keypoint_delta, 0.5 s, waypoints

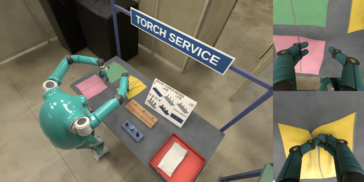R -116 1301 931, -2 100 1, -69 -2 72, 0, tips 0 -5 142, 12 6 144, -12 3 143. L -336 1209 1020, 0 100 -1, 71 0 -71, 55, tips 0 37 146, 12 -35 147, -12 -35 147. Base. Camera 2166, 0 82 58, 100 0 0

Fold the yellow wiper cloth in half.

R498494498t500517490i500486493m500489494 L500500500497500503503500497t500500500i500500500m500500500 B500500500
